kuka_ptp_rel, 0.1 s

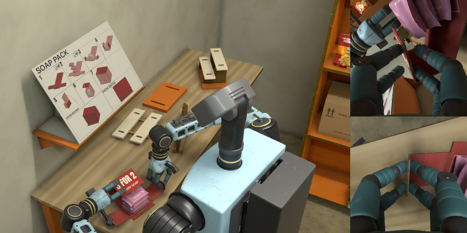R joints 68 41 -86 111 72 -83 -19, 414 -106 833, 1 7 -100, 3 100 7, 0, tips 19 -6 130, 19 7 131, -19 5 130, -19 -9 128. L joints 11 18 -10 94 93 -78 -111, 468 53 893, 8 -97 -24, 58 24 -78, 13, tips 19 15 131, 19 -15 131, -19 -14 131, -19 13 130. Torso joints 674. Base. Camera -372 733 2021, 51 -61 -60, -77 -64 -1

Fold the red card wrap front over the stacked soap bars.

R: PTP_REL {A1 0.00, A2 0.02, A3 0.00, A4 0.07, A5 -0.02, A6 -0.01, A7 0.05}
L: PTP_REL {A1 0.48, A2 0.12, A3 -0.05, A4 0.08, A5 0.07, A6 0.02, A7 6.49}
L: GRIP(0.0)
